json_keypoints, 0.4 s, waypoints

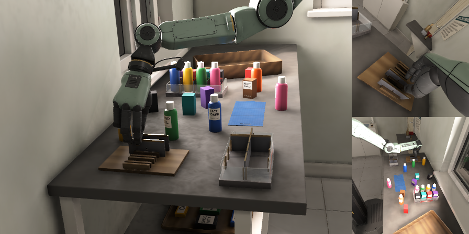R 700 300 63, 12 -1 -99, 11 99 0, 15, tips 19 39 148, 31 73 150, 8 74 150, -13 48 79. Base. Camera 393 1310 482, 18 -92 -34, -98 -17 -6
{"arm": {"points": [685.8, 301.0, 181.9, 698.0, 282.0, 62.7, 701.9, 317.2, 62.8], "thumb": [19.4, 39.0, 148.3], "index": [30.9, 73.4, 150.0], "middle": [8.4, 73.8, 150.1], "ring": [-13.4, 48.4, 79.4]}, "base": [0.0, 0.0, 0.000]}

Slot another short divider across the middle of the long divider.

{"arm": {"points": [685.2, 302.0, 170.7, 697.7, 281.7, 51.7, 701.9, 317.2, 51.5], "thumb": [19.4, 39.2, 148.2], "index": [31.0, 73.1, 150.1], "ring": [-13.3, 48.1, 78.7]}}
